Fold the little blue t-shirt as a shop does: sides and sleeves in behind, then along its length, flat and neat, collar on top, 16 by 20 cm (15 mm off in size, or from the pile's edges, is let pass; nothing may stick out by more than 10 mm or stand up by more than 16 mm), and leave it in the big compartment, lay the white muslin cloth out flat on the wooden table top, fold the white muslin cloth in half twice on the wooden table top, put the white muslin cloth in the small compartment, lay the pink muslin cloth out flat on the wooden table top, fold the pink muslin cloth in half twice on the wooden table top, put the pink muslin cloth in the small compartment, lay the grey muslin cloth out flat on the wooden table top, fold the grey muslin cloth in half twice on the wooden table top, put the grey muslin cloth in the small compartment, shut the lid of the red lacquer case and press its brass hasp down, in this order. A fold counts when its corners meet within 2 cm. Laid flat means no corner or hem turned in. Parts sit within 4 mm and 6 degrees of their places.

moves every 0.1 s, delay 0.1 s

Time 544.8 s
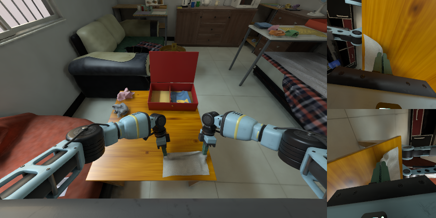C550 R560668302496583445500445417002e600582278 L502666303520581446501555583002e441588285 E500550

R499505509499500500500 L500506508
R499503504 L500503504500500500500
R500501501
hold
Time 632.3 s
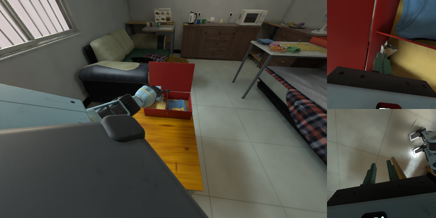C545 R602643226500600500409500458030e611546161 L494654443516570570494571430003e454591337 E550545

L500504483
L500504485499499501500
L500503486
L500502486
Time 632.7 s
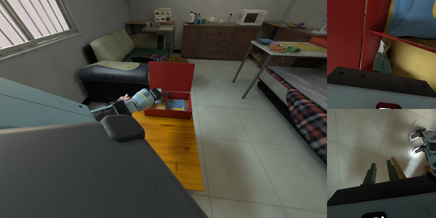C545 R602642226500600500409500458030e611546161 L494655436514571569494570429003e446595334 E550545

L499502487
L499502491499499501500
L500501494
L501501496
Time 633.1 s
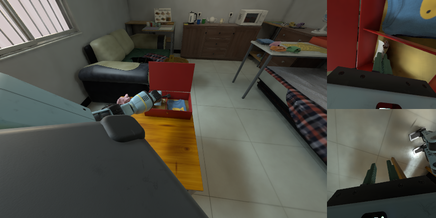C545 R602642226500600500409500458030e611546161 L494656431513572569494570428003e443597333 E550545

hold
hold
hold
L500500498499500500500
L499501496498500500500
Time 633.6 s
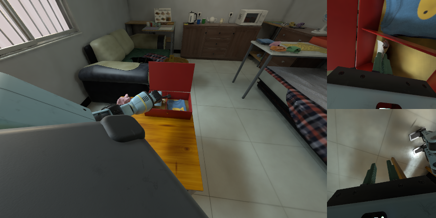C545 R602642226500600500409500458030e611546161 L494656430513572568494569428003e442597332 E550545

L499502494496500501500
L499503492494500501500
L499504491493500501500
L499504491493499501500
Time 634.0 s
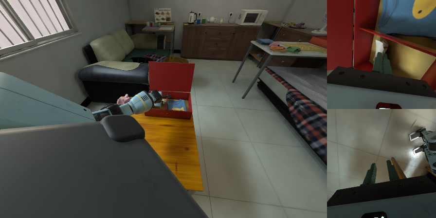C545 R602642226500600500409500458030e611546161 L493657427512577563493564423003e441597333 E550545

L499504491493499502500
L499505491493499502500
L498505491492500502500
L499504492493500501500
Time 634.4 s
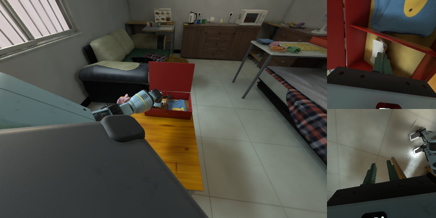C545 R602642226500600500409500458030e611546161 L493659423509583555493555417003e442596333 E550545

L499503494495499501500
L499503495496499501500
hold
hold
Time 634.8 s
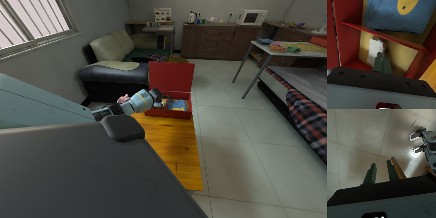C545 R602642226500600500409500458030e611546161 L492661420508587548493549413003e443596333 E550545

hold
L500501499499500500500
L500502498498500500500
L500502496497500501500
L499503494496500501500
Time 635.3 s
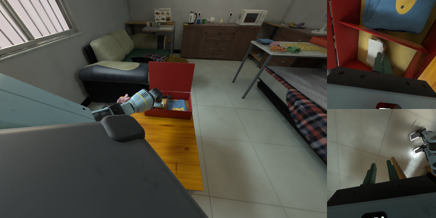C545 R602642226500600500409500458030e611546161 L492661420507588547493547412003e443596334 E550545

L499504493496500501500
L499504493496500501500
L499503493496500501500
L499503494496499501500
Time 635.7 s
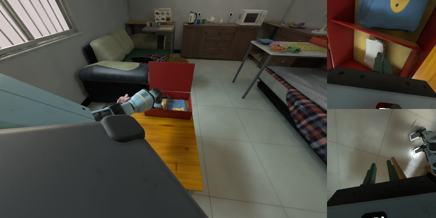C545 R602642226500600500409500458030e611546161 L492663417506591541492542409003e444596333 E550545

L499503496496499501500
L499502497
L500501498499500500500
hold
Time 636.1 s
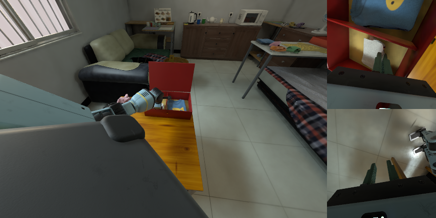C545 R602642226500600500409500458030e611546161 L491664415505593537492538408003e444596334 E550545

hold
hold
L499499499
L499499497
L499499497
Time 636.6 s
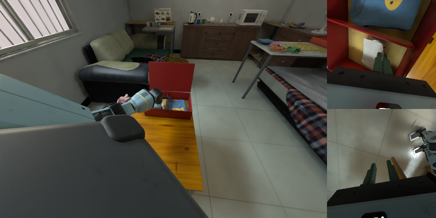C545 R602642226500600500409500458030e611546161 L491663414505593537492538408003e443596333 E550545

L500499497
hold
hold
hold
L500500500500500500510
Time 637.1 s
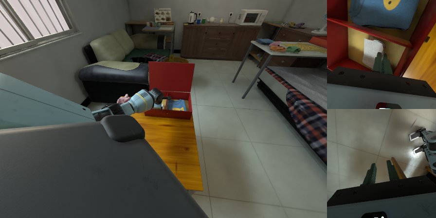C545 R602642226500600500409500458030e611546161 L491663414505593537492537408003e443597333 E550545

L500500499500500500505
L500500499500500500503
L500500500
hold
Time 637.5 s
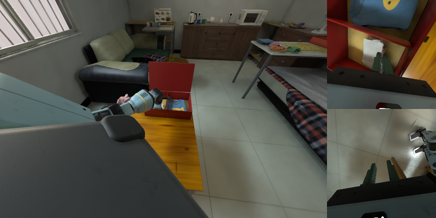C545 R602642226500600500409500458030e611546161 L491663413505593537492538408014e443597333 E550545

hold
hold
hold
L500498499e497497502
L500496498
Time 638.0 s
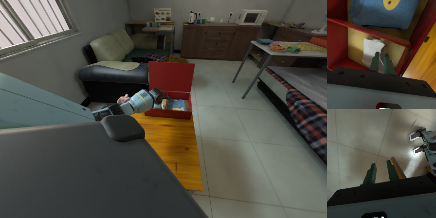C545 R602642226500600500409500458030e611546161 L491663413505593537492537408014e442596333 E550545

L499493497
L499491496
L499489496
L499489495
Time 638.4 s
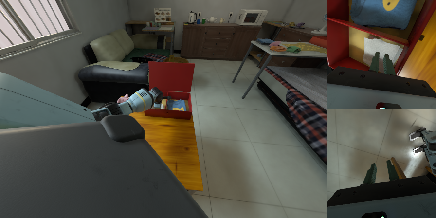C545 R602643226500600500409500458030e611546161 L491660412505593537492538408014e439596333 E550545

L499489496
L499488497
L500488497
L499488496
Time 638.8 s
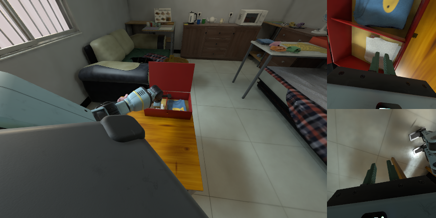C545 R602643226500600500409500458030e611546161 L491654410505593537492538408014e436595334 E550545

L498489497
L498489498
L499489499499500500500
L498489501498500500500
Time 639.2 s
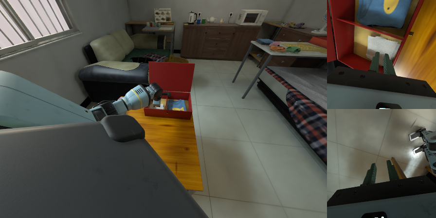C545 R602643226500600500409500458030e611546161 L490649409505593537492537408014e433594334 E550545

L498488504
L498490505498500500500
L498493504
L499495503499500501500
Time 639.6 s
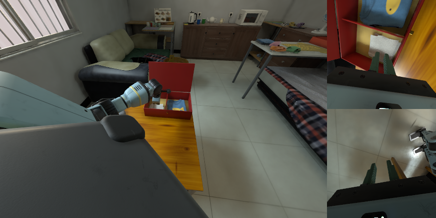C545 R602643226500600500409500458030e611546161 L489645411505594535492535407014e434592336 E550545

hold
hold
L500500500
hold
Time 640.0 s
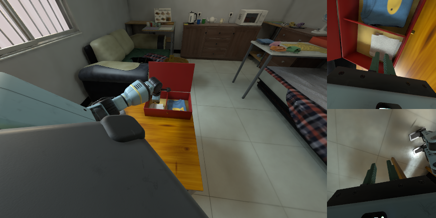C545 R602643226500600500409500458030e611546161 L489644411504594534492534406014e434591336 E550545

hold
R500501500
R500503500e500508496
R500505500e499516494
R500507499e499517493 L500499500e497501503
R500508500e500516495 Le496502503
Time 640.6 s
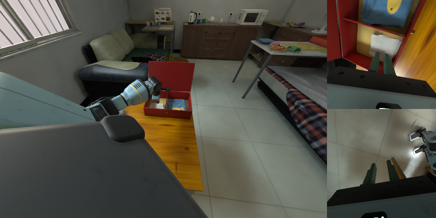C545 R602643226500600500409500458030e611549159 L489642411504594534492535406014e433590336 E550545

R499510500e500518496 Le497506503
R500511500e500519496 Le497507502
R500512500e500520496 L500499500e497509502
R500514500e500522496 Le497509503
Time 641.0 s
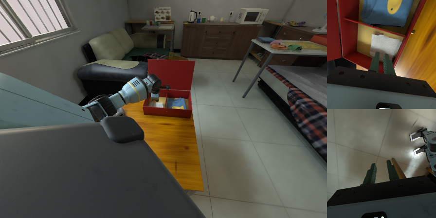C545 R600643225500600500409500458030e609552156 L488637410504594534492534406014e431588337 E550545

R500516500e500523496 Le497510503
R500517500e500525496 Le497511504
R500518500e500526496 Le497512504
R500519499e500526497 Le497512504
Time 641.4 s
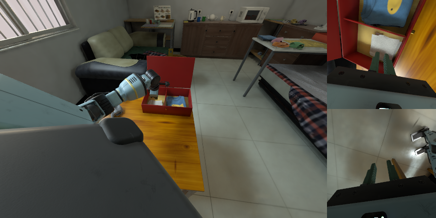C545 R599643223500600500409500458030e608556153 L486629409504594534492534406014e428585337 E550545

R500520500e500527497 Le497513504
R500521500e501528498 Le498514505
R500522500e501529498 Le498514505
R500522500e501529498 Le498514505
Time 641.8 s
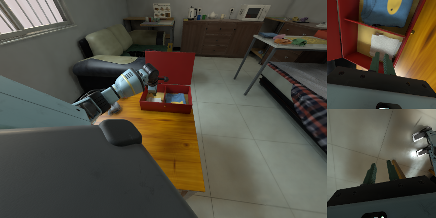C545 R597643222500600500409500458030e606558150 L484620407504594534492534406014e425582337 E550545

R500523500e501530498 L500499500e499514505
R500523500e501530498 Le499514505
R500522500e501529498 Le499514506
R500523500e501530498 Le500515506
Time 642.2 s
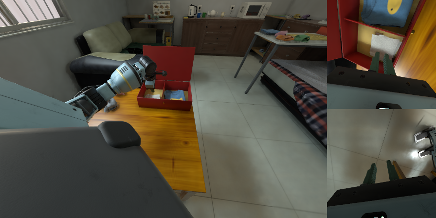C545 R594643220500600500409500458030e604561147 L482609405504594534492535406014e422578338 E550545

R500523500e501530498 Le500515506
R501522500e501529498 Le500515506
R500522500e502529499 L499500500e501515506
R500521500e502529499 Le501515506
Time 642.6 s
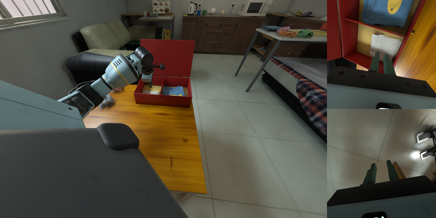C545 R591642217500600500409500459030e602563144 L479598402505594534492534406014e420574338 E550545

R500520500e502528498 Le502515507
R500519500e502528498 L500501500e503516507
R500517500e502527498 Le503516507
R500517500e502526498 Le503515507
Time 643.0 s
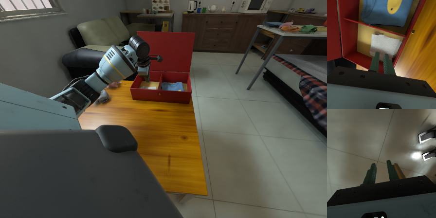C545 R588638214500600500409500459030e599564140 L475587400505594534492534406014e418569339 E550545

R500516500e501524499 Le504512506
R501514500e500521499 Le503510505
R501512500e500518499 L500501500e503509504
R500511500e500517499 Le503509503
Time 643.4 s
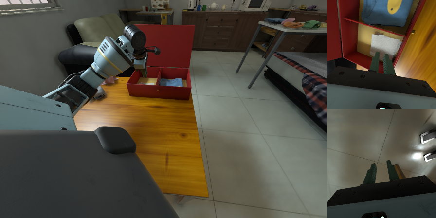C545 R586636213500600500409500459030e597565138 L473579398505594534492534406014e417565339 E550545

R500509500e500515499 Le502507503
R500508500e499513499
R500506500500499500500e499511499
R500505500e499509500 L500501500
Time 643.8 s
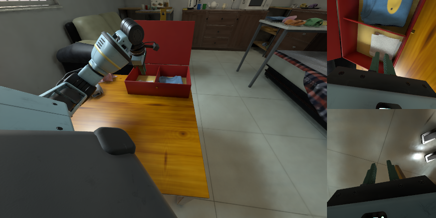C545 R585635212500600500409500458030e596567136 L472575397505594534492534406014e416564340 E550545

Re498507499
R500501500
hold
hold
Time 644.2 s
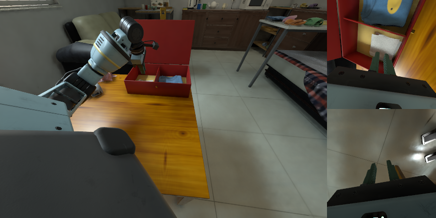C545 R585636212500600500409500458030e595568136 L472574397505594534492534406014e416563340 E550545

hold
hold
L501501505
L502501511499500500500e505495503
L504502517e507491505
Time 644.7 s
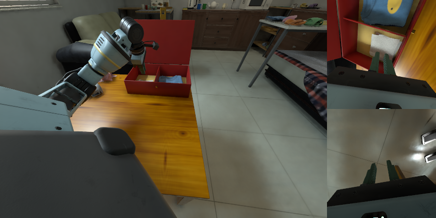C545 R585636212500600500409500458030e595568136 L472575398505594534492534406014e418563340 E550545

L504502522499500500500e513493506
L505505524498500500500e518497506
L505506524498500500500
L505508523
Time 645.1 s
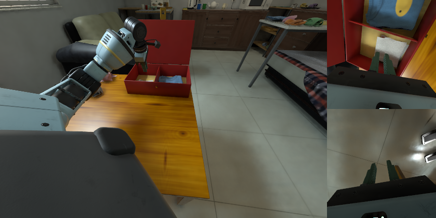C545 R585636212500600500409500458030e595568136 L474576408504595531492531405014e425560343 E550545

L505508523499500500500
L506510522498500500500
L506511521
L507514521499500500500
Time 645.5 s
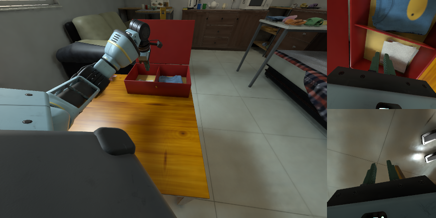C545 R585636212500600500409500458030e595568136 L477580417505596528492528404014e434559345 E550545

L507517520499500500500
L507521518
L505522514499500500500
L503523509
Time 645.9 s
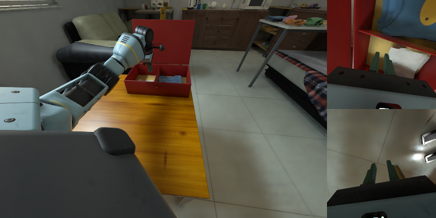C545 R585636212500600500409500458030e595568136 L479588426504596526492526404014e444557346 E550545

L501523504
L500524501
L500522501
L501518500
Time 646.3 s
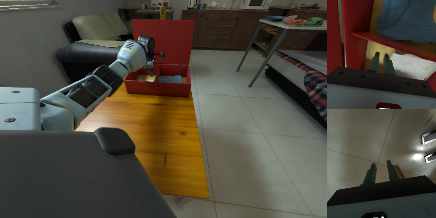C545 R585636212500600500409500458030e595568136 L480598427504597525492526404014e445560345 E550545

L501513500
L500506500
L500502500
hold
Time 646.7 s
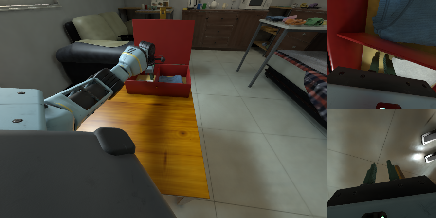C545 R585636212500600500409500458030e595568136 L480603427504597526492526404014e445562344 E550545

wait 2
L500500499
hold
L499500498
L499500497
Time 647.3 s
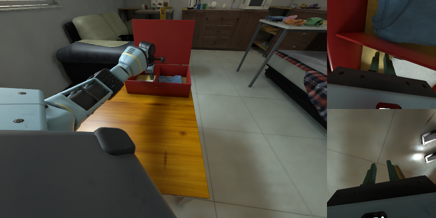C545 R585636212500600500409500458030e595568136 L480603427504597526492526404014e444562344 E550545

L499500496
L500500496
L500500496
L500500496
